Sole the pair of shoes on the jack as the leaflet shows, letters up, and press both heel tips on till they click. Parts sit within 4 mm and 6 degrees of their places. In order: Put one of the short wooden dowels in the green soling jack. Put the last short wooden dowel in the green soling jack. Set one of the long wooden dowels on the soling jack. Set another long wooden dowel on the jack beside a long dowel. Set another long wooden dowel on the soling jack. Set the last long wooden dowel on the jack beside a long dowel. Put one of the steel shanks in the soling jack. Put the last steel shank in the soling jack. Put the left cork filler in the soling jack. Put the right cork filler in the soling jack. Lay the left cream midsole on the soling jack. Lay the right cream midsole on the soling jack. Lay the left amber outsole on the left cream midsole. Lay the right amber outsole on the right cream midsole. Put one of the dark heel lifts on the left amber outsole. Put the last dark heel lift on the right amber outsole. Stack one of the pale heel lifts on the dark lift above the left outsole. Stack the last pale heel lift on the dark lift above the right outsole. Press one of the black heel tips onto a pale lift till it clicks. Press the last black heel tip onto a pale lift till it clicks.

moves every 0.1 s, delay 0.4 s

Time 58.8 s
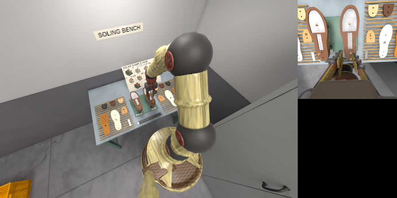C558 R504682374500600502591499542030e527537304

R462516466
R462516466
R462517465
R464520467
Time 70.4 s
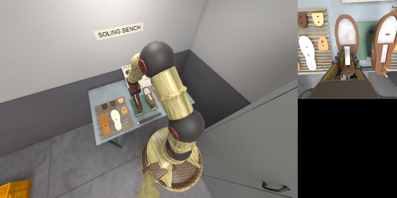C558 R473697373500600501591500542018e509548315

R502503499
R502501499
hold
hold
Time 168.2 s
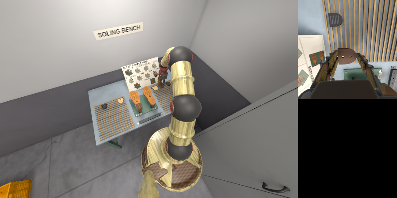C558 R535707428500600502541501409062e537569347

R480476453
R481476453
R481477453
R480479453
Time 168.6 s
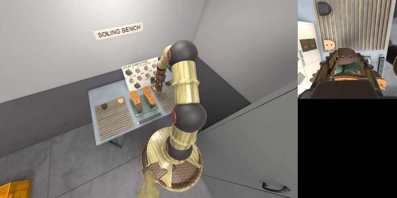C558 R527698409501600501541501409062e533556332

R480484453
R483495458
R487506467
R492513480
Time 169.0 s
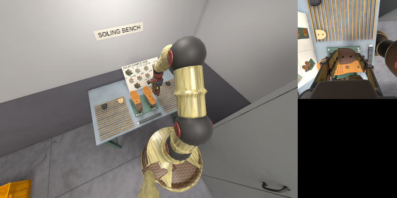C558 R519689390501600501541501409062e531545316

R497514492
R500509497
hold
hold
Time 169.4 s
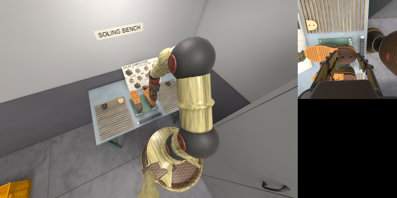C558 R512686374501600501541501409062e529540305

hold
hold
hold
hold
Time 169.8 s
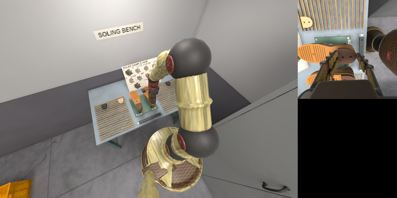C558 R511691371500600500541500409062e528541306

hold
R502499500
hold
hold
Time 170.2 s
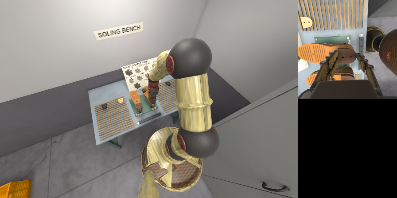C558 R511691371500600500541500409062e528541306

hold
R502501501
R502504502
R502508502
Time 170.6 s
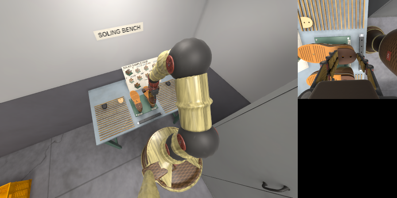C558 R511691371500600500541500409062e528541306

R501510501
R501510500
R501508499
R501504499
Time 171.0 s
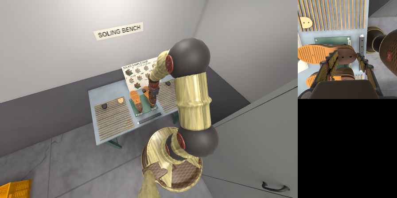C558 R511692372500600500541500409062e528542308

hold
hold
hold
R500499500500500500511
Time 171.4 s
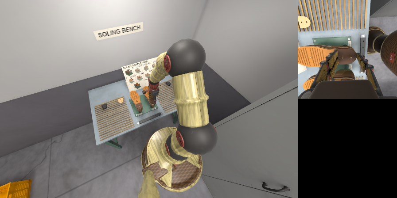C558 R511697372500600500541500409062e527544310

hold
hold
R501499499
hold
hold
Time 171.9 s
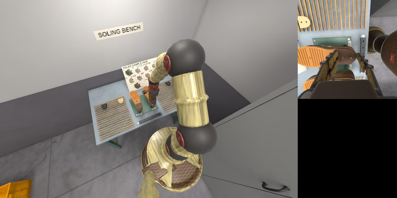C558 R511697372500600500541500409062e527544311

R501497499
R501490499
R499482500
R490473502
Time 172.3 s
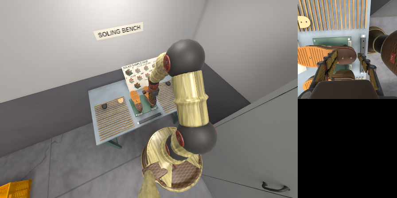C558 R511697372500600500541500409074e527544311

R478470505
R462477509
R451489511
R446500512
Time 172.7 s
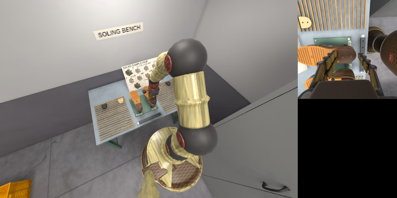C558 R511694372500600500541500409074e528543308

R445505513
R446507513
R447508512
R447508512
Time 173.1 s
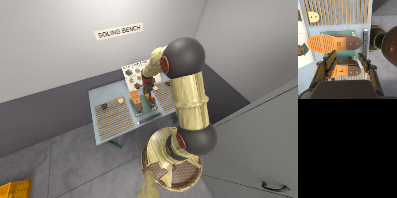C558 R497685376501600500541500409074e523541308

R446507513
R446507513
R447509513
R448511513501500501500
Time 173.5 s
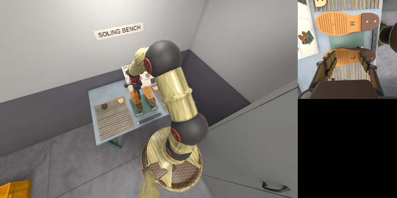C558 R474688381501600500541499409074e512547314

R449516512
R454525510
R462536509
R472546507
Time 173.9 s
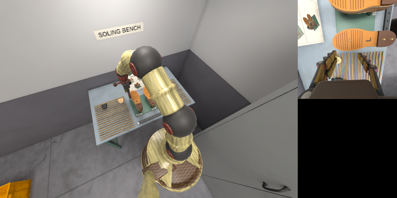C558 R451691387501600500541499409074e499556321

R481550505
R490549503
R495544501
R499533500
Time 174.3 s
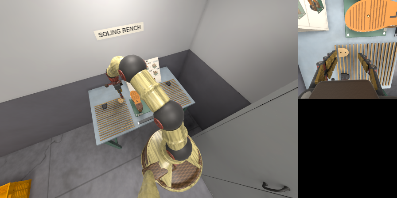C558 R432701391502600500541499409074e486569328

R501522499
R502509499
R502502499
hold
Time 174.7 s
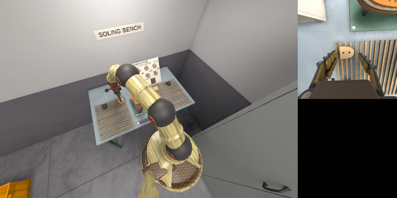C558 R426722393501600500541499409074e478583333

hold
hold
R501503500
R501507500
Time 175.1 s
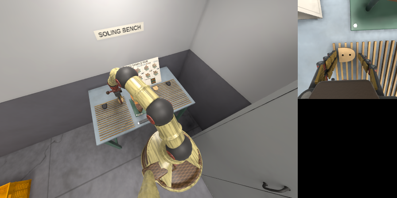C558 R425728393500600500541500409074e477587334

R501508500
R501506500500500501500
hold
R502500499
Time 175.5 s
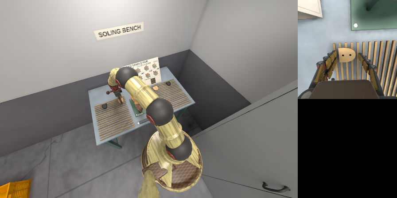C558 R425729393500600500541500409074e477587335

hold
hold
R501498500500500500482
hold
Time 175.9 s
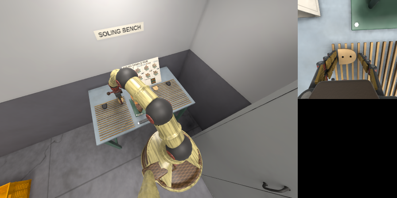C558 R425732393500600500541500409074e477590336

hold
hold
hold
hold
hold
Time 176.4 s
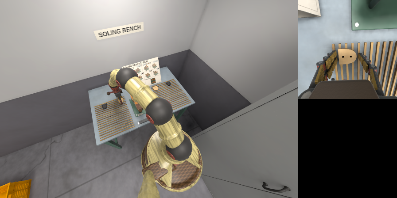C558 R425732393500600500541500409074e476590336

hold
R501497499
R501491499500500500494
R502482499
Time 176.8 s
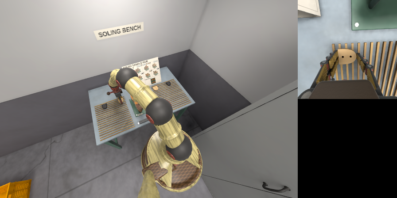C558 R425732393500600500541500409061e476590336

R504469498
R507459496
R515454491500500500500
R523454486
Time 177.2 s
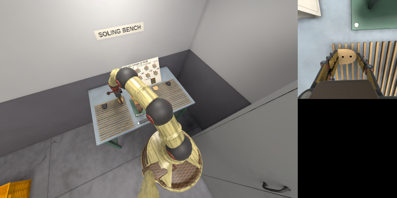C558 R425730393500600500541500409060e477589335

R531457481
R536462478
R540469475
R542473474
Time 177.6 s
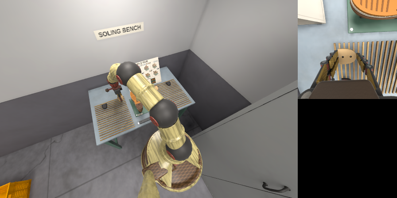C558 R429714390499600501541501409060e482577331

R543475474
R544476473
R544476473
R545476473
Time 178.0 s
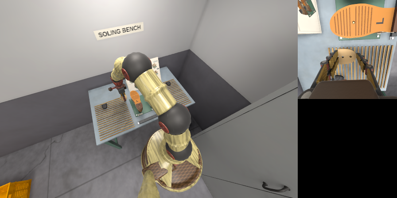C558 R443700382499600501541502409060e492561322

R545479473
R544483473
R539494476
R531505481
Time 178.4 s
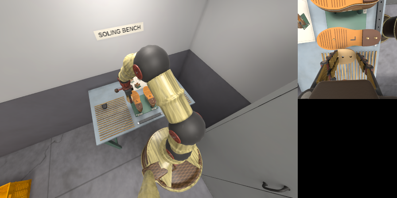C558 R461690371499600501541502409060e505549311

R520514488
R509514495
R503508498
R502502499
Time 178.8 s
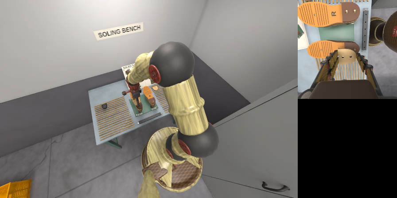C558 R477686361499600501541501409060e516540301

hold
hold
hold
hold
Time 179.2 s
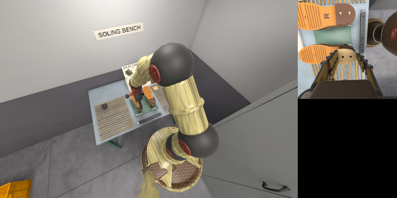C558 R480691359500600500541500409060e517542301

R500501500
R500504500499500500500
R501506499
R502506500
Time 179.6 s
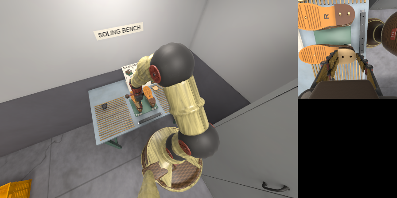C558 R481691359500600501541501409060e517541301

R502505499
R501505499
hold
R501500500
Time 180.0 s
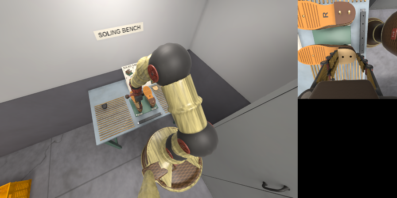C558 R480693359500600499541499409060e516542303

hold
hold
R501500500500500501511
hold
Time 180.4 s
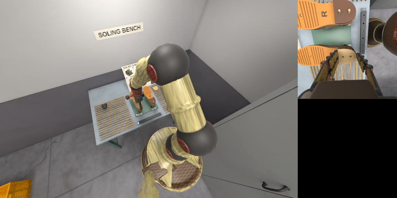C558 R480695359500600500541500409060e515543304

hold
R502500499
hold
hold
hold
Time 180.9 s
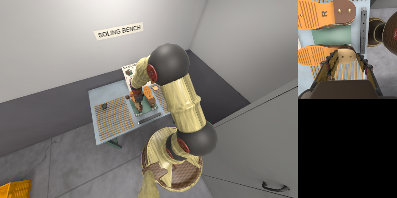C558 R480695359499600500541500409060e515543304

hold
hold
R501491500
R502483501
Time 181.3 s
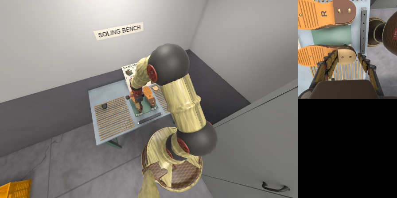C558 R480695359499600500541500409072e515544304

R505474507500500500503
R509471515
R516477529500500500503
R521487540
R525498545
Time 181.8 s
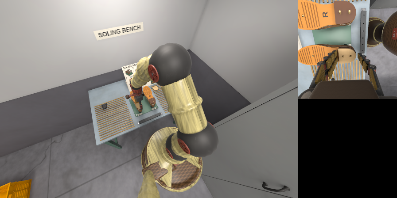C558 R481692359499600500541500409072e517542302

R525503547
R525507546
R525507545
R525508544
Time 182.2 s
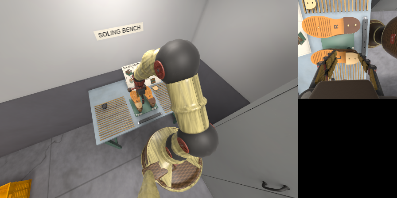C558 R486683370499600500541500409074e520541304

R525508545
R525508546
R525508546
R525508546
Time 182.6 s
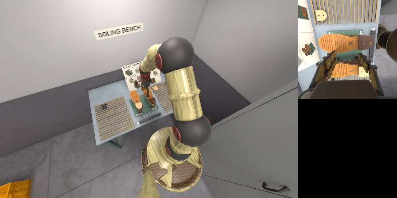C558 R496686389499600499541499409075e522546316

R525509545
R523514543502500500500
R522521540
R518531534
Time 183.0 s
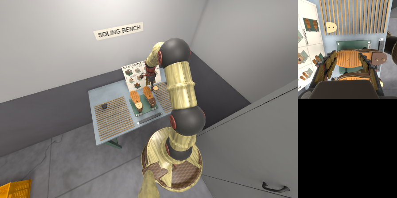C558 R506690408499600499541499409075e525553330

R515539528
R510545520
R507547513
R503544506
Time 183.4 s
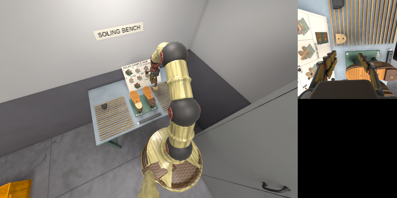C558 R516696426499600499541500409075e528564343

R501538502
R500527500
R500518499
R500508499
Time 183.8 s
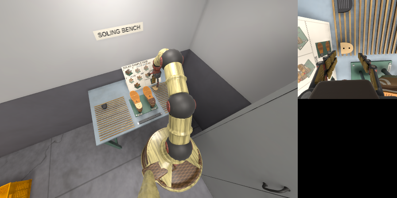C558 R521714436499600499541499409075e530579354

R499502498
hold
hold
hold
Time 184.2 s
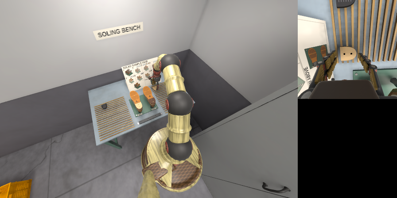C558 R522727437499600500541500409075e530588358

hold
hold
hold
R499498498
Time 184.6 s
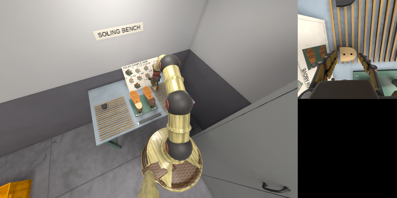C558 R522728437499600500541501409074e530588359

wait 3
R501502498
R503505497500500499500
R503508497
R501507498
R500504498
R500500499501500500500
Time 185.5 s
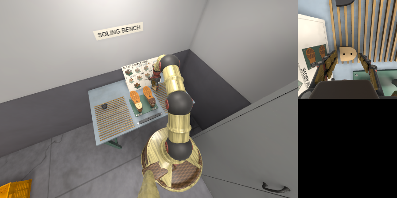C558 R521728437499600500541501409075e529588359

hold
hold
R499498499500500500481
R499498499
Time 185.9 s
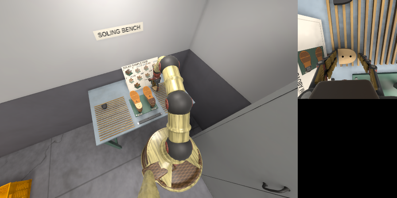C558 R522732436500600500541500409075e529590359

hold
hold
hold
hold
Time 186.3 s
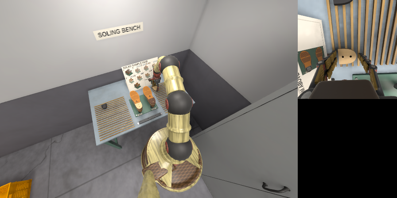C558 R522732437500600501541501409074e530590360

hold
hold
R500497498500500500494
R500490498
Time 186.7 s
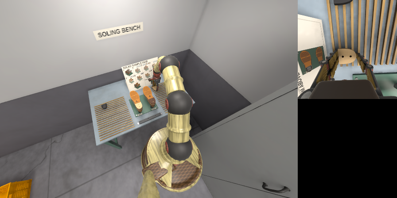C558 R522732437500600501541500409061e529590359

R500481498
R499469496
R498460492
R496454483
R495453474
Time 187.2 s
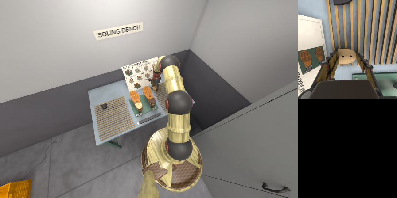C558 R522731436500600500541500409060e530589359

R494457465
R493463458
R492470453
R492473451
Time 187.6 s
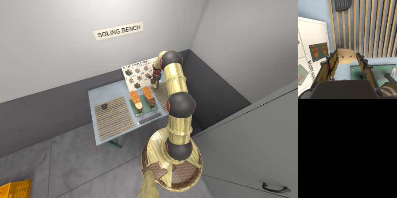C558 R522716433500600501541501409060e530578352

R492475450
R491476449
R492476449
R492477449
